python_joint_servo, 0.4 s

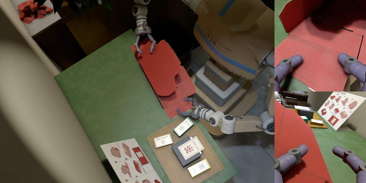R joints -29 49 37 117 -56 29 122, 335 -320 1031, 57 79 -23, 82 -54 19, 41, tips 0 -29 146, 0 29 147. L joints 33 31 -55 95 -41 -4 127, 380 13 875, 19 -85 -50, -98 -22 0, 59, tips 0 38 146, 0 -38 147. Torso joints 540. Base. Camera 737 372 2549, -13 -34 -93, -73 66 -14
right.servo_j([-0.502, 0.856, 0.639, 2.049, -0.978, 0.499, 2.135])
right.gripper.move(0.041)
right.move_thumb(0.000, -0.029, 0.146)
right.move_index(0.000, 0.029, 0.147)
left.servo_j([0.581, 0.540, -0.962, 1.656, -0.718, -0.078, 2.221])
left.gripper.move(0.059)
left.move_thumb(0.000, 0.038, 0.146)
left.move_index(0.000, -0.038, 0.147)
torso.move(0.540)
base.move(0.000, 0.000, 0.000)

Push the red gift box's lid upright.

right.servo_j([-0.529, 0.852, 0.651, 2.057, -1.003, 0.507, 2.179])
right.gripper.move(0.042)
right.move_thumb(0.000, -0.030, 0.146)
left.servo_j([0.576, 0.529, -0.978, 1.633, -0.719, -0.101, 2.208])
left.gripper.move(0.044)
left.move_thumb(0.000, 0.031, 0.146)
left.move_index(0.000, -0.028, 0.146)
